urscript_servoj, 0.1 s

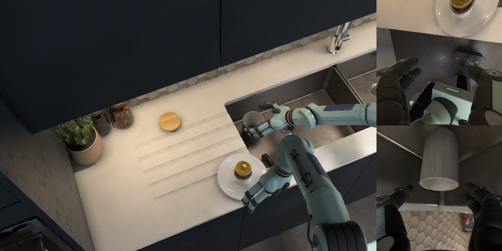R joints 9 64 21 80 -36 1 -107, 844 -13 863, 59 50 -63, -64 77 0, 119, tips 0 -71 177, 15 70 178, -15 70 178. L joints -74 24 -58 116 -39 78 104, 433 187 1092, -5 31 -95, 17 -93 -31, 94, tips 0 59 176, 15 -58 178, -15 -57 178. Torso joints 518. Camera 20 539 2460, 49 -14 -86, -37 -93 -6
servoj([0.1526, 1.1257, 0.3585, 1.3937, -0.6277, 0.0177, -1.8734]) # right
rq_move(56) # right
set_thumb([0.000, -0.071, 0.177]) # right
set_index([0.015, 0.070, 0.178]) # right
set_middle([-0.015, 0.070, 0.178]) # right
servoj([-1.2848, 0.4198, -1.0052, 2.0266, -0.6793, 1.3565, 1.8068]) # left
rq_move(97) # left
set_thumb([0.000, 0.059, 0.176]) # left
set_index([0.015, -0.058, 0.178]) # left
set_middle([-0.015, -0.057, 0.178]) # left
set_torso([0.518])

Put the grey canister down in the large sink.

servoj([0.1525, 1.0304, 0.3837, 1.4458, -0.6338, 0.0760, -1.8660]) # right
rq_move(55) # right
set_thumb([0.000, -0.072, 0.176]) # right
set_middle([-0.015, 0.069, 0.178]) # right
servoj([-1.2856, 0.4191, -1.0053, 2.0268, -0.6795, 1.3564, 1.8072]) # left
rq_move(96) # left
set_middle([-0.015, -0.058, 0.178]) # left
